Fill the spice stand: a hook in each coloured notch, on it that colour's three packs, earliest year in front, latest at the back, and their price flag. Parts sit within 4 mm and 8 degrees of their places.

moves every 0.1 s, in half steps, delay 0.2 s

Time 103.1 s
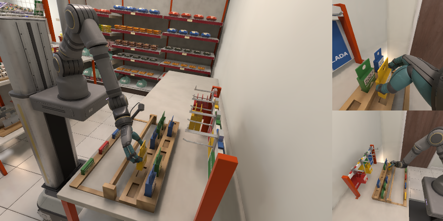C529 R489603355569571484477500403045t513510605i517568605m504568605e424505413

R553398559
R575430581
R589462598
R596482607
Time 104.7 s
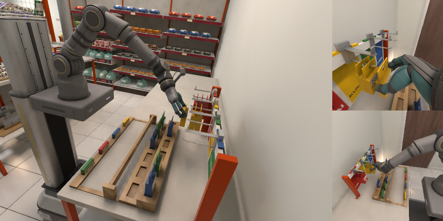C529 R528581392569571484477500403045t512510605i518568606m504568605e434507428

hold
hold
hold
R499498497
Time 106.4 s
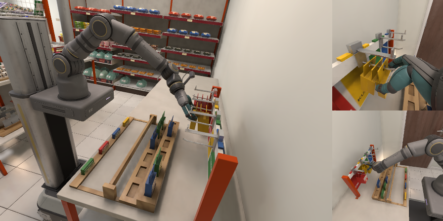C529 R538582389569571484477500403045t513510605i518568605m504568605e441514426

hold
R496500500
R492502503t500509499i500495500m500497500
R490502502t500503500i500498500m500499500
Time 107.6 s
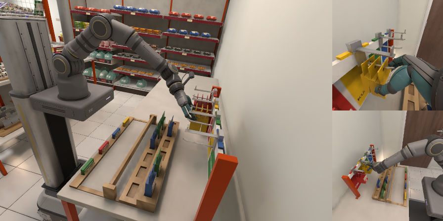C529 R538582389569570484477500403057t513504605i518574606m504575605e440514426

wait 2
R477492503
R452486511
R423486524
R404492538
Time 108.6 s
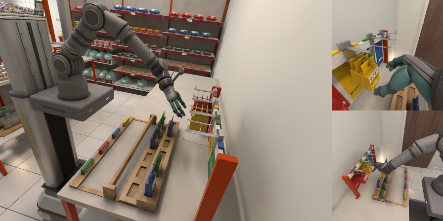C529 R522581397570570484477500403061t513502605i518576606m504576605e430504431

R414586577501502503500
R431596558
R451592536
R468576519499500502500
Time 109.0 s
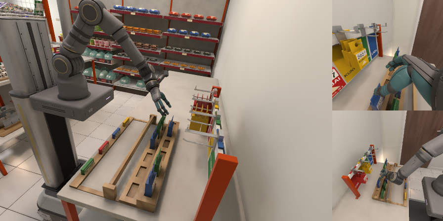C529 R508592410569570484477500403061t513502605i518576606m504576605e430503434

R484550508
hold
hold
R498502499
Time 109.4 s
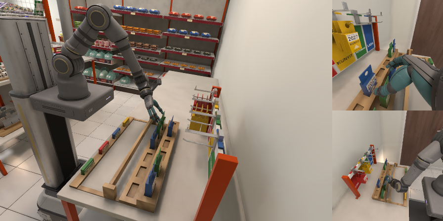C529 R503604414569571483477500403061t513502605i518576606m504576605e435507435

hold
hold
R500518500
R501538498
R503562499
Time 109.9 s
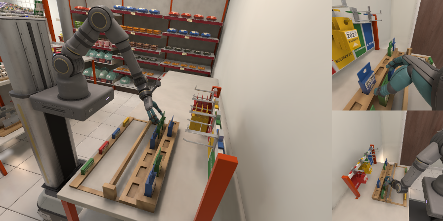C529 R503604414568571484477500403061t513502605i518576606m504576605e435507435

R503574499
R502570501
R500558500t500501500i500498500m500497500
R500538500t500507500i500492500m500492500
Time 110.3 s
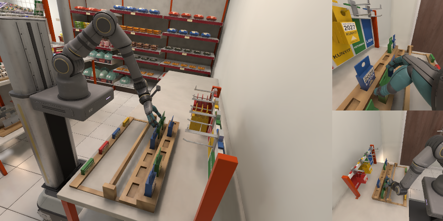C529 R503613414568571483477500403061t513502605i518576606m504576605e442514435

R498522499t500501500i500500499m500499500
Rt500505500i500498500m500499500
Rt500500499i500498500m500498500
Rt500503500i500494500m500495500
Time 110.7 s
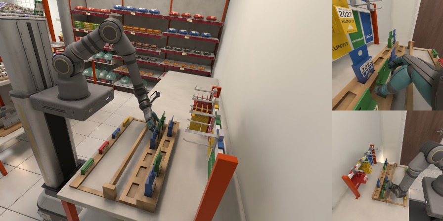C529 R503620414568571483477500403054t513506605i518572605m504572605e445518435

R501500498t500504500m500495500
Rt500505500i500496500m500496500
Rt500501500i500499500m500499500
Rt500505500i500497500m500499500
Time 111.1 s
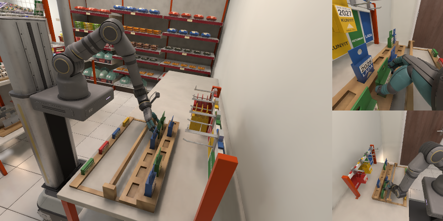C529 R503620414568571484477500403048t513508605i518568605m504569605e445518435

Rt500510499i500494499m500497499
Rt500512499i500493499
Ri500492499m500495499
Rt501511499
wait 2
R499478497
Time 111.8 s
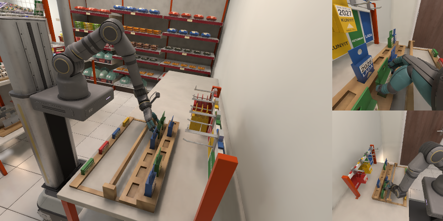C529 R503620414568571484477500403045t513510604i518567605m504568605e445518435

R499454497
R499420497
R499394497
R501372498
R502360494
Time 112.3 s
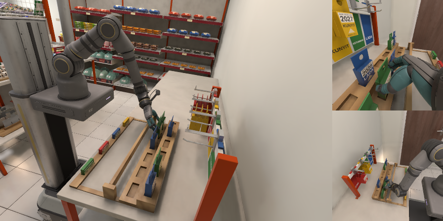C529 R503613414568571484477500403045t513510605i518567605m504568605e439511435

R508358480
R513368458
R524398426
R533430395
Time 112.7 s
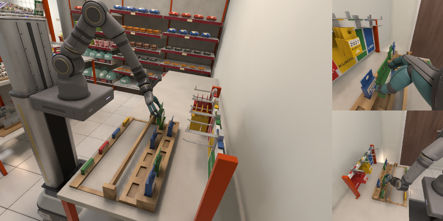C529 R504592413568571484477500403045t513510605i518567605m504568605e425500435

R541462374
R545482361
R544492358
R545498356
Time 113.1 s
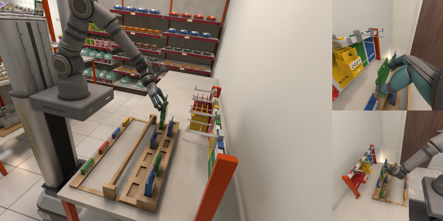C529 R508581397568571484477500403045t513510605i518567605m504568605e422499431

R544500362
R546500374
R545500402
R544500431
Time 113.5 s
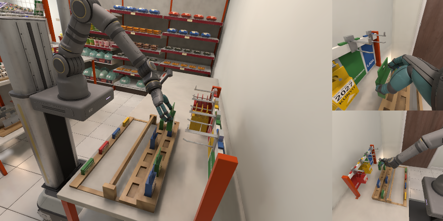C529 R515580376568571484477500403045t513510605i518567605m504568605e427503424

R531500461
R518500482
hold
hold
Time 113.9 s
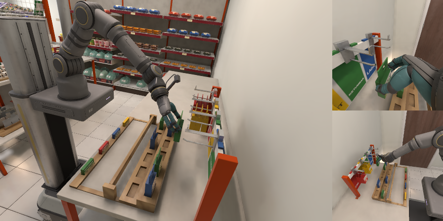C529 R521580365568571484477500403045t513510605i518567605m504568605e431507420

hold
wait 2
R515500500
R529500497
R541504495
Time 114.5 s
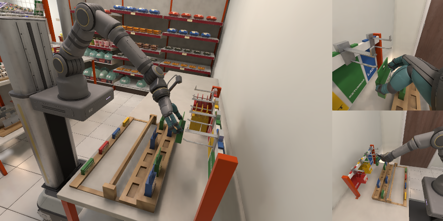C529 R521580364568571484477500403045t513510605i518567605m504568605e431507420

R544506492
R540508493
R534506492
R522504494
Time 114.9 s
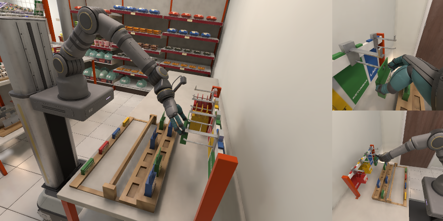C529 R527581364568571484477500403045t513510605i518567605m504568605e435511418

R512502496
hold
hold
hold
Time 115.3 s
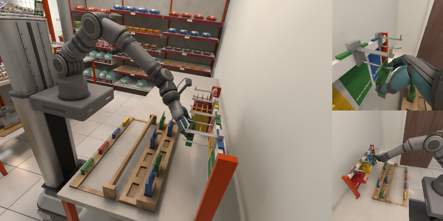C529 R531582363568571484477500403045t513510605i518567605m504568605e437513417

Rt501509500i499494500m500497500
R500502500t500503500i500498500m500499500
Rt500499500i500501500m500501500
Rt500499500i500501500m500501500
Rt500498500i500502500m500502500
Rt500498500i500503500m500503500
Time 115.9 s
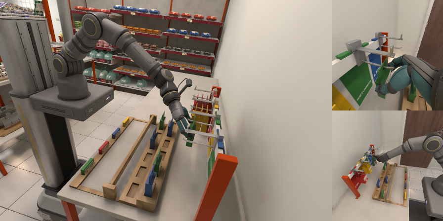C529 R531582363568571484477500403048t513508605i518568605m504569605e437513417

Rt500495500i500506500m500506500
Rt500495500i500507500m500507500
Ri500505500m500505500
hold
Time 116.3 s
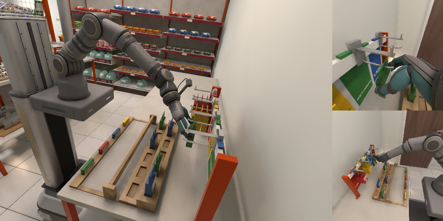C529 R531582363568571484477500403058t513504605i518574605m504574605e437513417

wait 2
R477492503
R454486511
R431482530
R423484555
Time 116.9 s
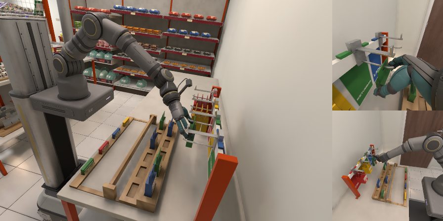C529 R530582363568571484477500403062t512502605i518576605m504576605e436511418

R435496590
R453510619
R467522638
R474526647
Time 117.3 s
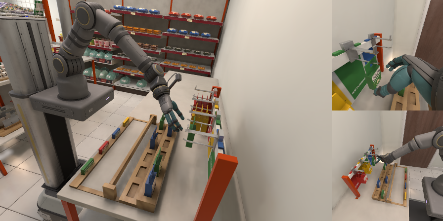C529 R519580372569571484477500403062t512502605i518576605m504576605e428504424

R475528648
R475528648
R477528649
R477528649
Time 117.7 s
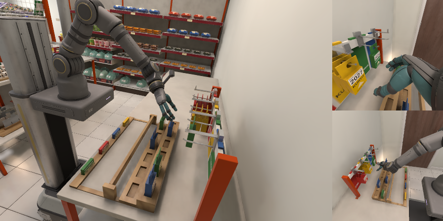C529 R515584395569571483477500403062t512502605i518576605m504576605e428502431

R475532648
R474542641
R472562619
R471580592
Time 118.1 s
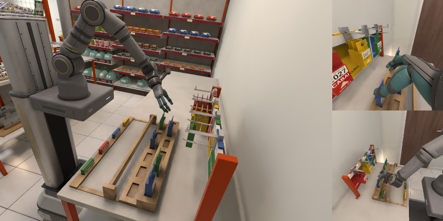C529 R512588418569571483477500403062t512502605i518576605m504576605e431504437

R474582557
R481572531
R486548512
hold
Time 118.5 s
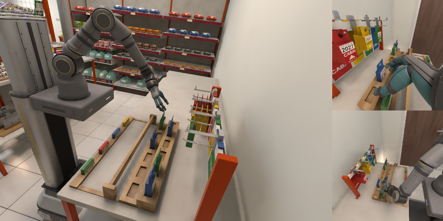C529 R509600432568571483477500403062t512502605i518576605m504576605e437509442

R496510498
hold
hold
hold
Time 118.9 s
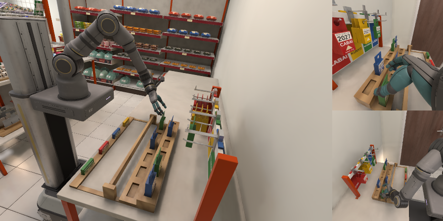C529 R507604434568571483477500403062t512502605i518576605m504576605e439511443

R501518498e513512495
R503538499
R503562499
R502574501
R502570501
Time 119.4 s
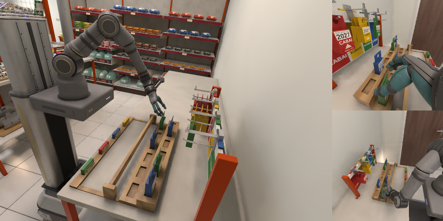C529 R508608433568571484477500403062t512502605i518576605m504576605e442514442

R500558500t500502500i500497500m500497500
R501538498t500507500i500495500m500492500
R498522499t500511500i500495500m500490500
Rt500509500i500495500m500495500
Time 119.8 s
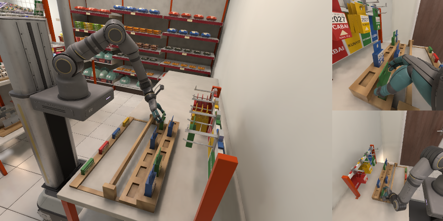C529 R508618434568571483477500403060t513503605i518575605m504575605e447521444

Rt500503500i500495500m500496500
Rt500499500i500499500m500499500
R501500498t500503499i500498500m500497499
Rt500509499i500496500m500497499
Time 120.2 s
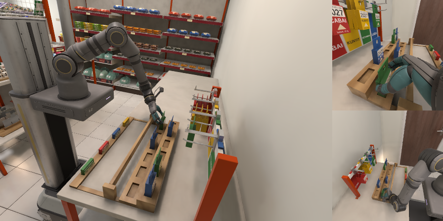C529 R508620434568571484477500403047t513509604i518569605m504569605e447521444

Rt500511499i500494500m500496499
hold
Rt500511499i500493499m500494499
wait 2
R499476497t501512499
R497450497
R497414497
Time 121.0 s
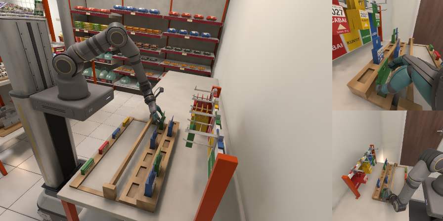C529 R508620434568571484477500403045t513510604i518568605m504568605e447521444

R499386497
R502362496
R504352491
R506356470
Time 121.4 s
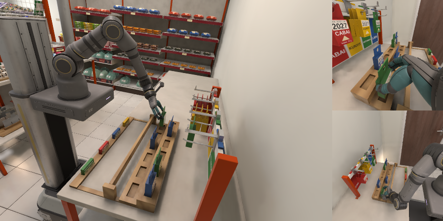C529 R508607434568571484477500403045t513510604i518568605m504568605e439511442

R511370442
R516406405
R522442375
R523472356
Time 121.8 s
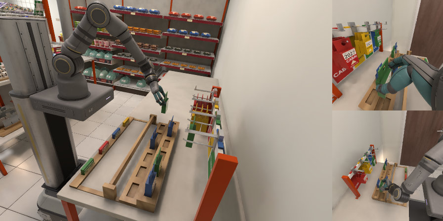C529 R509585429568571484477500403045t513510604i518568605m504568605e427501438

R525488346
R524494343
R524498343
R524500343
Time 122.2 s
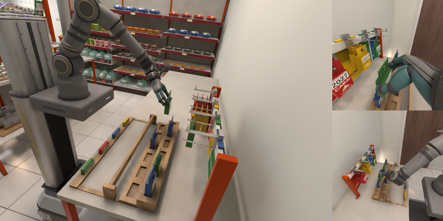C529 R512580407568571484477500403045t513510604i518568605m504568605e424500433

R524500343
R526500348
R528498360
R533498388
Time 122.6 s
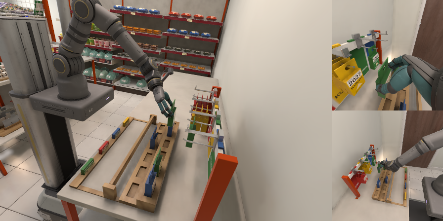C529 R515580383568571484477500403045t513510604i518568605m504568605e426502426

R537498422
R529500456
R517500479
hold
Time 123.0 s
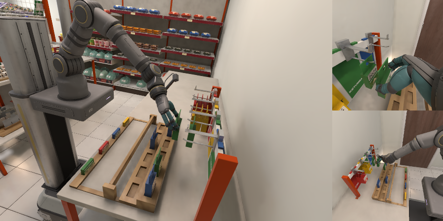C529 R520580366568571484477500403045t513510604i518568605m504568605e430506420

hold
hold
hold
hold
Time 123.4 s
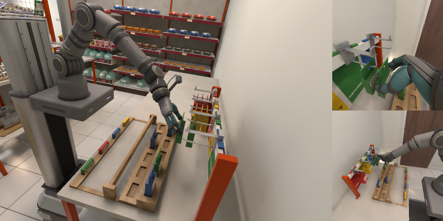C529 R521580364568571484477500403045t513510604i518568605m504568605e431507420

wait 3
R515498500
R531500498
R543502496
R546506493
R541508491
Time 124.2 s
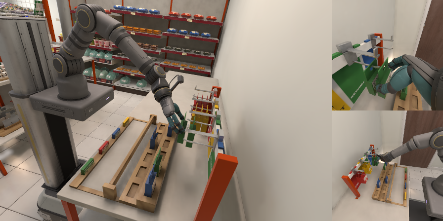C529 R525580364568571484477500403045t513510604i518568605m504568605e433509419

R534506492
R522506494
hold
hold
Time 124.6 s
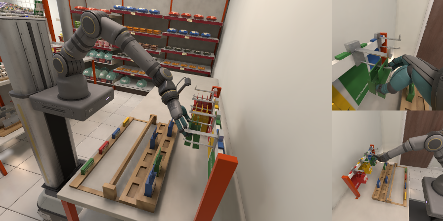C529 R530582363568571484477500403045t513510604i518568605m504568605e437513417

hold
hold
hold
Rt500506500i500497500m500497500
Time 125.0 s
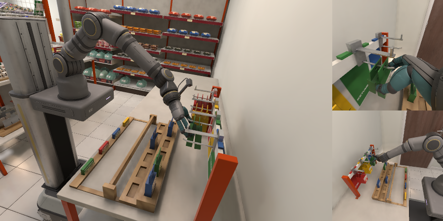C529 R531582363568571484477500403045t513510604i518568605m504568605e437513417

R501500498t499500500i500499500m500499500
Rt500499500i500501500m500501500
Rt500499500i500502500m500502500
R500500500t500499500i500503500m500503500
Rt500498500i500503500m500503500
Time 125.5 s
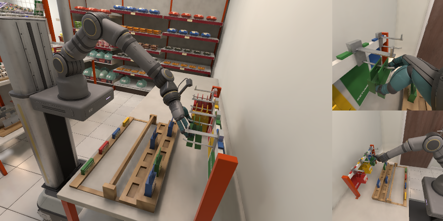C529 R531582363568571484477500403048t512508605i518569605m504569605e437514417

Rt500494500i500507500m500507500
hold
Rm500504500
hold
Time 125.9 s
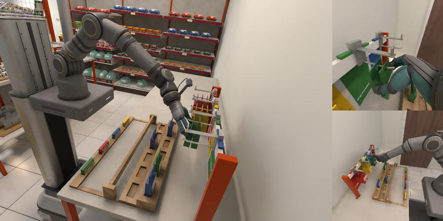C529 R531582363568571484477500403057t512505605i518574605m504574605e437514417

hold
R480494502
R458488507
R430488506
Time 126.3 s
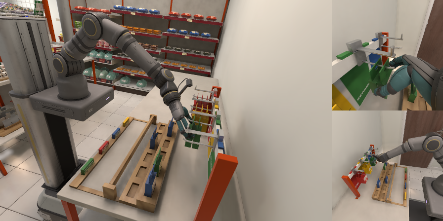C529 R531582363568571484477500403062t512502605i518577605m504576605e437513417

R412498498
R406526476
R409556458
R419576445
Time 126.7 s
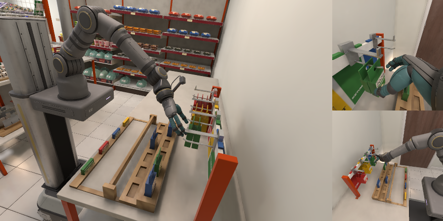C529 R521581364569571483477500403062t512502605i518577605m504576605e430506420

R427582442
R441570449
R455552462
R472532478
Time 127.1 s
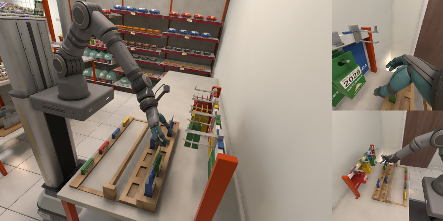C529 R508592356569571484477500403062t512502605i518577605m504576605e430507416

hold
hold
hold
hold
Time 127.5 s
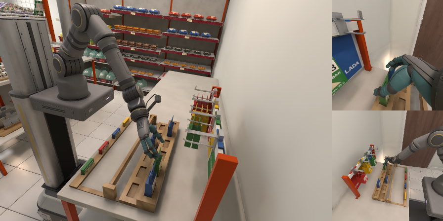C529 R504597352569571484477500403062t512502605i518577605m504576605e430508414

hold
R503518499
R503538499
R503562499
R501574498
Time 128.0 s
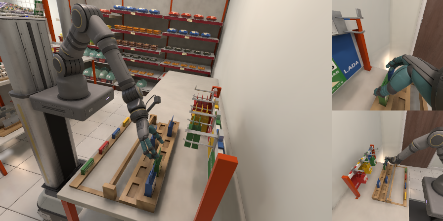C529 R504599352568571484477500403062t512502605i518577605m504576605e431510413

R500570500
R500558500t500502500i500496500m500497500
R502538501t500508500i500494500m500492500
R500522500t500511500m500493500
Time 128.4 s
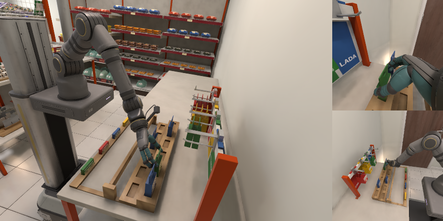C529 R504610352568571484477500403061t512502605i518576605m504576605e435516409

R500510500t500504500i500494500m500495500
Rt500503500i500495500m500496500
Ri500498500m500499500
Rt501507499i500497500m500498499
